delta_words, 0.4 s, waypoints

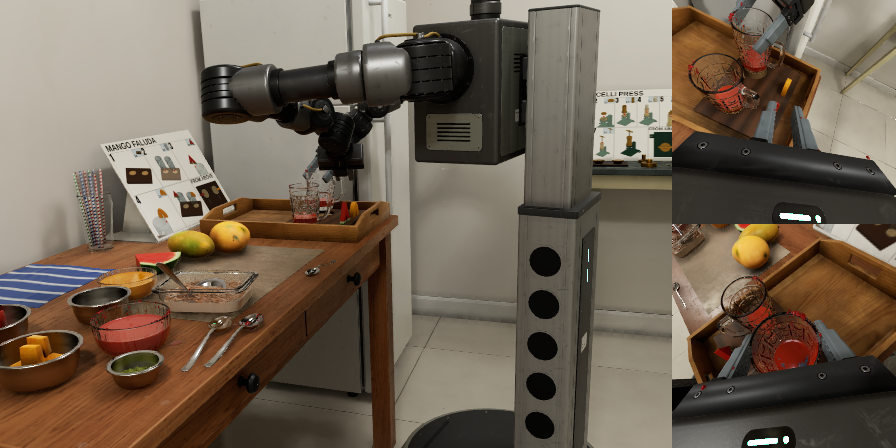R -67 281 1792, -59 64 -49, -64 0 77, 80. L 10 254 1614, 7 60 80, 100 -1 -8, 22. Base. Camera 1178, -1 23 97, 100 4 0

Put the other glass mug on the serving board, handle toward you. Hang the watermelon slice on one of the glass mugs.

R right 1 down 10 tipaway 0 close 10 L left 13 down 58 away 14 tipaway 2 cw 15 B500500500
